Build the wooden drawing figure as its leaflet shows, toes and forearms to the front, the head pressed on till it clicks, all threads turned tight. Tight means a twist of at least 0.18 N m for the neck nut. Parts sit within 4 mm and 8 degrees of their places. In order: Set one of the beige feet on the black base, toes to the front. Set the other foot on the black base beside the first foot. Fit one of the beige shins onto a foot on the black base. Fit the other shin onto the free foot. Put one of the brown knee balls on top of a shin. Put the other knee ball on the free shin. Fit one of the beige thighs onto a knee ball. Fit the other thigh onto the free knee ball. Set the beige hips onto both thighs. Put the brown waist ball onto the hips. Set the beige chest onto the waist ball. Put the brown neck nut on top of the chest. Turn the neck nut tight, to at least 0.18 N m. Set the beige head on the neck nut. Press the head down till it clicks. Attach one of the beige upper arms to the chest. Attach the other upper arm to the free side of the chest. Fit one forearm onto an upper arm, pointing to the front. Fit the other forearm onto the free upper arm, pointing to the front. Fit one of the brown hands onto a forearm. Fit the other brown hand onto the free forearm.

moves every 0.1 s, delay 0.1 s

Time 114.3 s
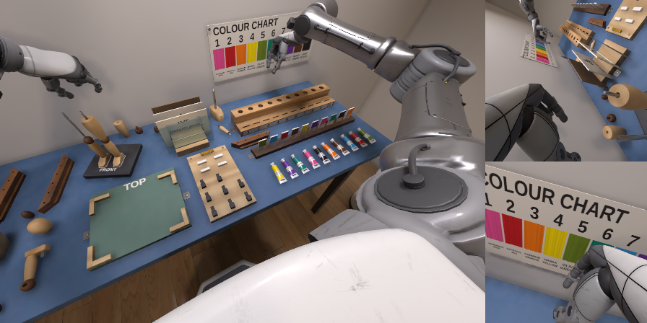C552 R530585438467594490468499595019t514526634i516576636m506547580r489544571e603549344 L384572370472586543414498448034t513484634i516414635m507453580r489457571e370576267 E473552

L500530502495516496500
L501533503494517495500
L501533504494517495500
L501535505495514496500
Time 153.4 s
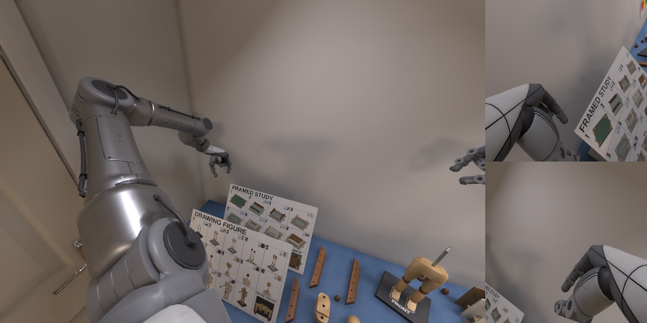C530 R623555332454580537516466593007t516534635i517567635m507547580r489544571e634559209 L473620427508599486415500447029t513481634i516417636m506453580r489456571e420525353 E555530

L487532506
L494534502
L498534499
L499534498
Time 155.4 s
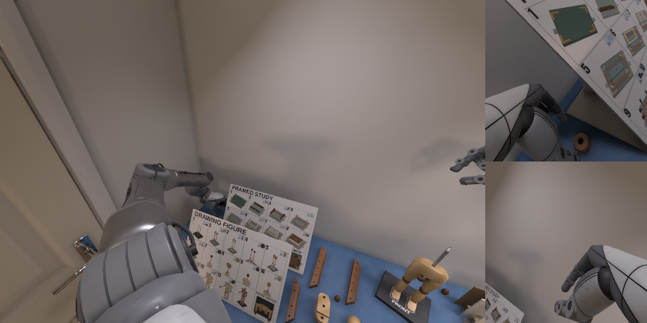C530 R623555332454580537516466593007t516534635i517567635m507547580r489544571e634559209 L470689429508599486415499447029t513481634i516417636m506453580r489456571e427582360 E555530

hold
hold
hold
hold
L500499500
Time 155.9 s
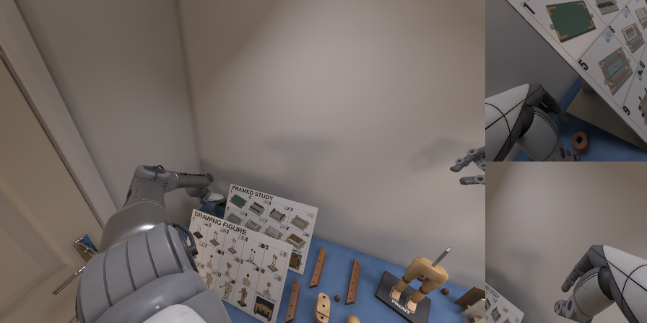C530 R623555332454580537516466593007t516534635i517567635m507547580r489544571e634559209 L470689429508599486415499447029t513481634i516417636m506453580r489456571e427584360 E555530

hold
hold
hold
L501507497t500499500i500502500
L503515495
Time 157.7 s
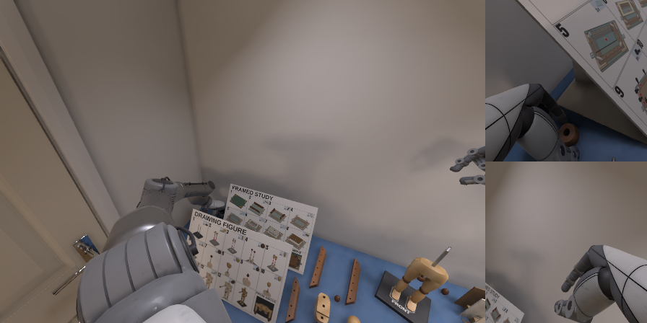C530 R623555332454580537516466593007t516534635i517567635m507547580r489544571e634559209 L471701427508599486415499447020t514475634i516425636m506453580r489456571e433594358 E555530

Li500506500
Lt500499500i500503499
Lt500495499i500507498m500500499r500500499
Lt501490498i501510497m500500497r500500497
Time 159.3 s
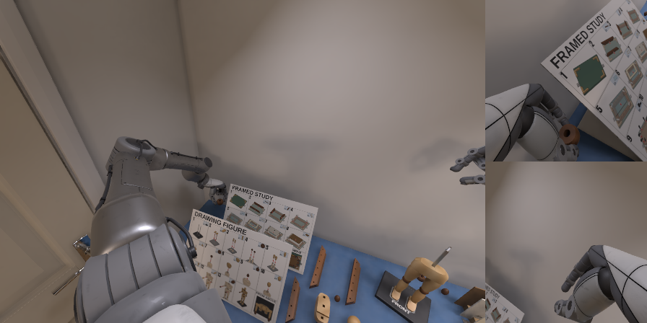C530 R623555332454580537516466593007t516534635i517567635m507547580r489544571e634559209 L470659429508599487415500447017t515474634i517428635m507452568r489454560e420556359 E555530

L499443499t501488497m500499499
L499443499t501488498
L499444499t501488498
L499451499t501488498
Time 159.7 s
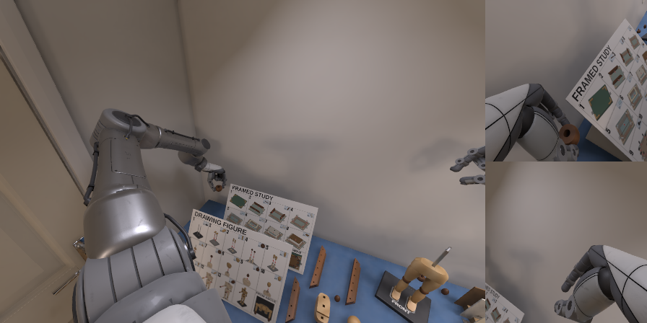C530 R623555332454580537516467593007t516534635i517567635m507547580r489544571e634559209 L470636429508599487415500447018t515474634i517428635m507451567r489454560e420537357 E555530

L499461499t501488497
L499474498t501488497
L498487498t501488497
Lt501488497
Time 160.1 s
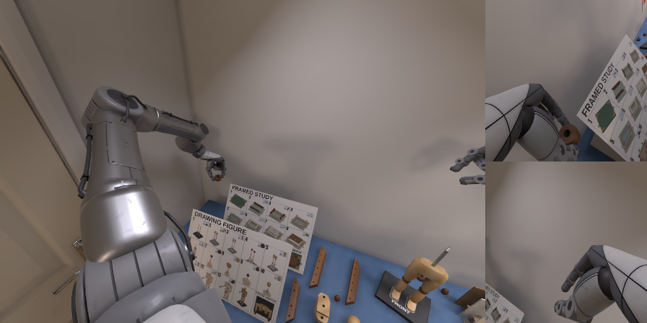C530 R623555332454580537516466593007t516534635i517567635m507547580r489544571e634559209 L470625429508599486415499447018t515474634i517428635m507451567r489454560e422528356 E555530

Lt501488497
Lt501488498
Lt501488498
Lt501488498
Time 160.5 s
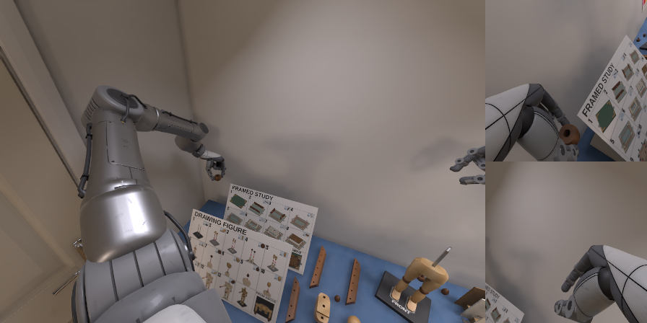C530 R623555332454580537516466593007t516534635i517567635m507547580r489544571e634559209 L470625429508599486415499447018t515474634i517428635m507451567r489454560e422528355 E555530

L499499496t501488497
L498499496t501488497
Lt501488497
Lt501488497
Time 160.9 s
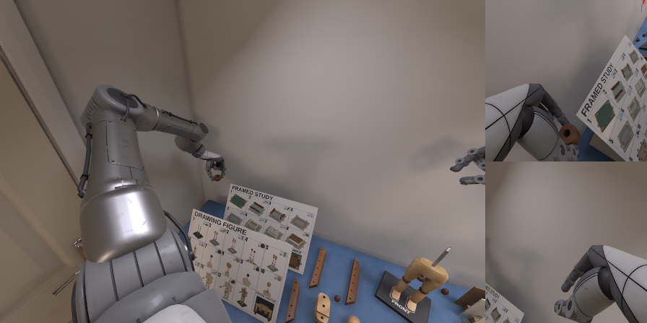C530 R623555332454580537516466593007t516534635i517567635m507547580r489544571e634559209 L469625429508599486415499447018t515474634i517428635m507451567r489454560e422528355 E555530

Lt501488497
Lt501488498
Lt501488498 B502495500
Lt501488498 B505487501
Lt501488497 B508477502
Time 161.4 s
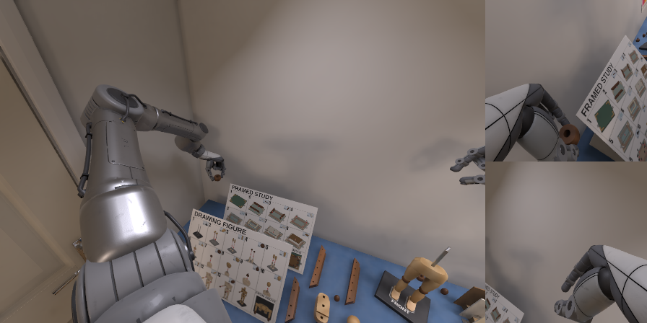C530 R624555332454581537516467593007t516534635i517567635m507547580r489544571e635559208 L470626429508599486415500447018t515474634i517428635m507451567r489454560e424528354 E555530

Lt501488497 B511467502
Lt501488497i501511497 B515458502
Lt501488497 B518451503
Lt501488497 B520444504
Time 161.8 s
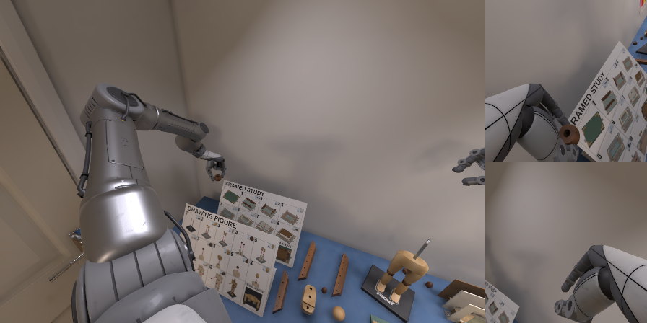C530 R624555331454580537516466593007t516534635i517567635m507547580r489544571e634560208 L470625429508599486415499447018t515474634i516428635m507451567r489454560e423527355 E555530

Lt501488498 B522439504
Lt501488498 B523435504
Lt501488498 B524432504
Lt501488497 B525431504
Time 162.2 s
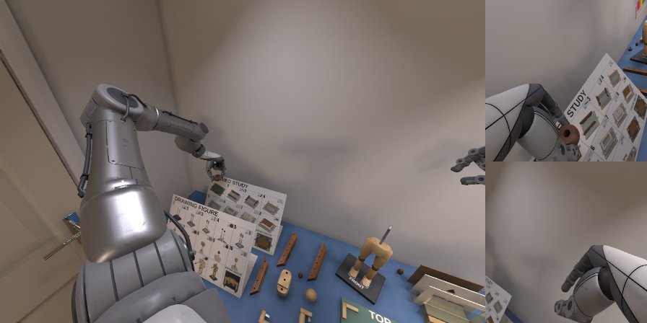C530 R624555332454581537516467593007t516534635i517567635m507547580r489544571e631559210 L470626429508599486415499447018t515474634i516428635m507451567r489454560e420528357 E555530

Lt501488497 B525431504
Lt501488497 B524433504
Lt501488497 B523437504
Lt501488497 B521443504
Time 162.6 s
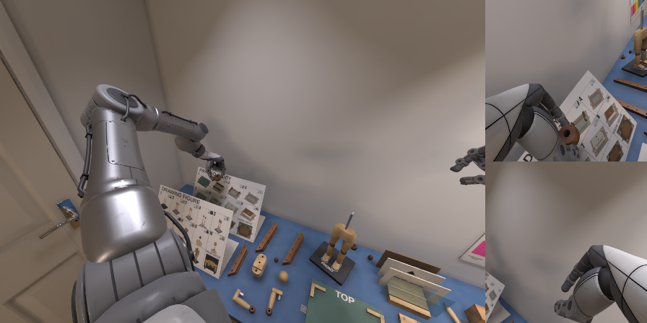C530 R623555332454580537516466593007t516534635i517567635m507547580r489544571e633559210 L469625429508599486415499447018t515474634i516428635m507451567r489454560e421528356 E555530

Lt501488498 B519448504
Lt501488498 B516455503
Lt501488498 B513463502
Lt501488497 B510473502
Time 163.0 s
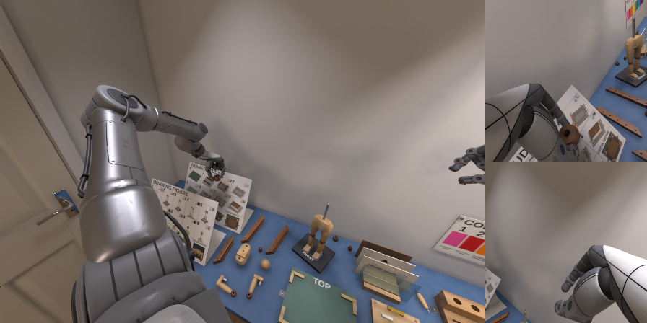C530 R623555332454580537516466593007t516534635i517567635m507547580r489544571e633559210 L469625429508599486415499447018t515474634i516428635m507451567r489454560e421528356 E555530

Lt500488497 B506482501
Lt500488497 B503491501
Lt500488497
Lt500488497
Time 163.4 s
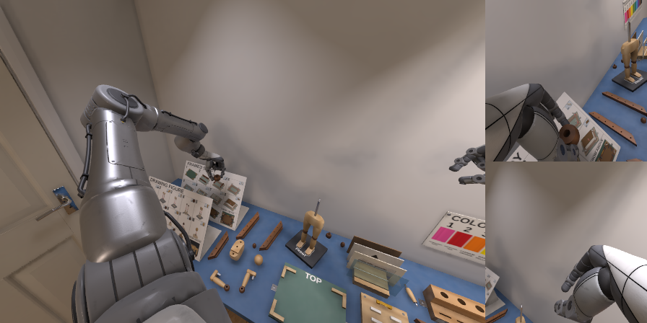C530 R623555332454580537516466593007t516534635i517567635m507547580r489544571e633559210 L469625429508599486415499447018t515474634i516428635m507451567r489454560e421528356 E555530

Lt500488497
Lt500488497
Lt500488498
Lt500488498
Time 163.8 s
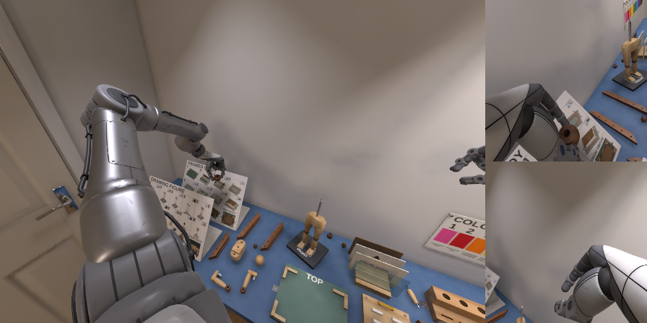C530 R624555332454581537516467593007t516534635i517567635m507547580r489544571e634559209 L470625429508599486415499447018t515474634i516428635m507451567r489454560e422528355 E555530

Lt500488497
Lt500488497
Lt500488497
Lt500488497
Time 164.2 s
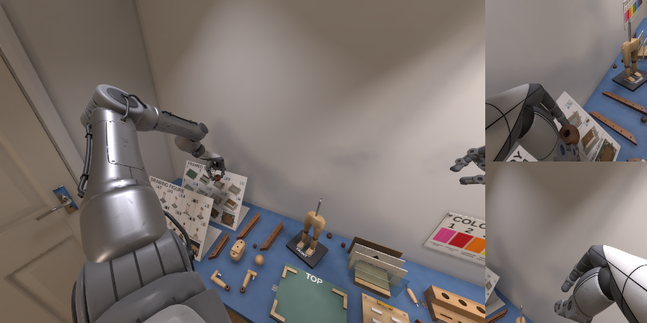C530 R623555332454581537516467593007t516534635i517567635m507547580r489544571e634559209 L469626429508599486415499447018t515474634i516428635m507451567r489454560e422528355 E555530

L505497495t500488497
L517495490500502500500t500488497
L530493485500504500500t500488498
L542492481500505500500t500488498
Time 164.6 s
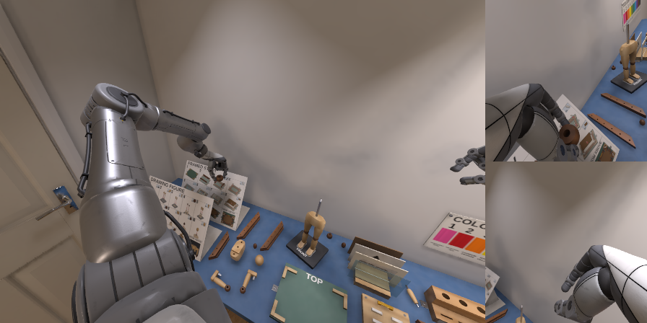C530 R624555332454580537516466593007t516534635i517567635m507547580r489544571e634559209 L476625426507599486414499450018t515474634i516428635m507451567r489454560e423527355 E555530

L549491479501506500500t500488497
L553491477501506500500t500488497i502511498
L553491477500506500500t500488497
L552490477500506499500t500488497
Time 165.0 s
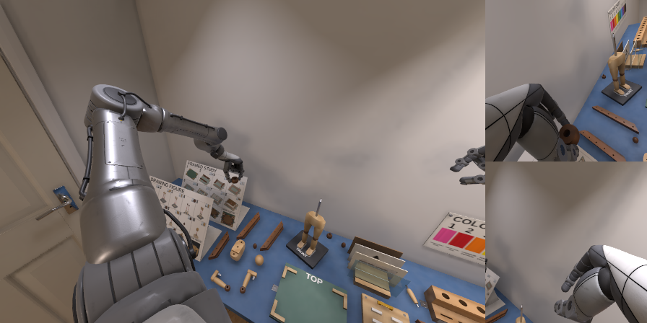C530 R623555332454580537516467593007t516534635i517567635m507547580r489544571e634559209 L494622419506599485410499456018t515473634i516428636m507451567r489454560e423528356 E555530

L552490478500506499500t499488497
L552491477500506499500t499488498i501512497
L553492477501506499500t499489498
L553491478501506500500t499489498
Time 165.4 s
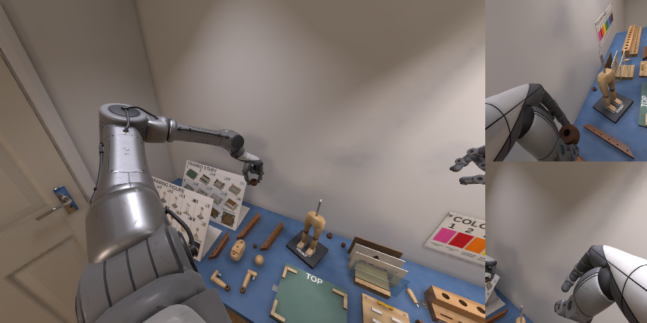C530 R623555332454581537516467593007t516534635i517567635m507547580r489544571e634559209 L518618409505599485406499465018t515473634i516428636m507451567r489454560e424542360 E555530

L553491478500506500500t499488497
L553491478500506499500t499488497
L552492477500506499500t499488497
L552491477500506499500t499488497
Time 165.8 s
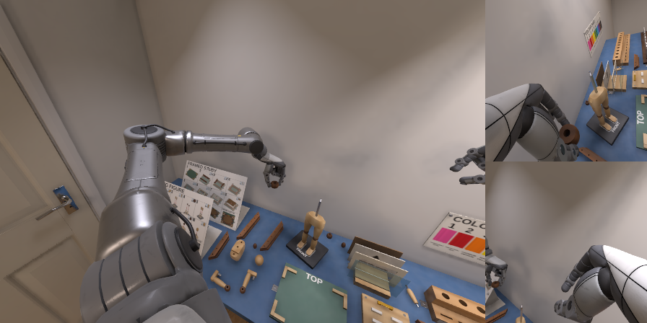C530 R623555332454581537516467593007t516534635i517567635m507547580r489544571e633559209 L540615401503599484404499473018t515473634i516428636m507451567r489454560e433557367 E555530

L552491477501506500500t499488497
L553491477501506500500t499488497
L553491477500506500500t499488497
L552491478500506499500t499488497
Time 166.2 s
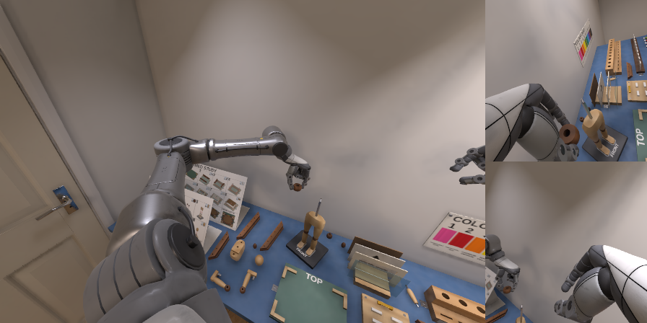C530 R623555332454581537516467593007t516534635i517567635m507547580r489544571e633559209 L561612392501599484402498482018t515473634i516428636m507451567r489454560e451567372 E555530

L547493479500506499500t499488497e547513506
L538499483500505499500t499488497
L525507487t499488497
L512515493t499488497
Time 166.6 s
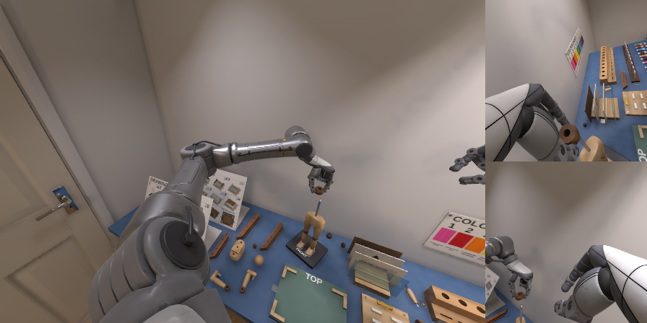C530 R623555332454580537516467593007t516534635i517567635m507547580r489544571e633559209 L577612386500599484401498489018t515473634i516428636m507451567r489454560e466572374 E555530

L502515497t499489497
L499509499t498489497
Lt498488497
L500499498501501500500t498488498
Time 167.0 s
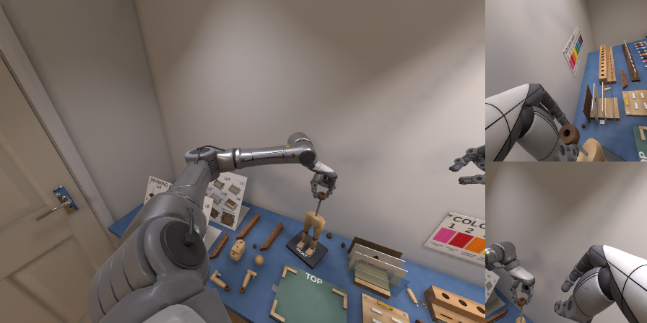C530 R623555332454581537516466593007t516534635i517567635m507547580r489544571e633559209 L579617385501599484401499488018t515473634i516428636m507451567r489454560e467574373 E555530

Lt498488498
Lt498488498i502512497
L499499499t498488497
L500500500500500499500t498488497
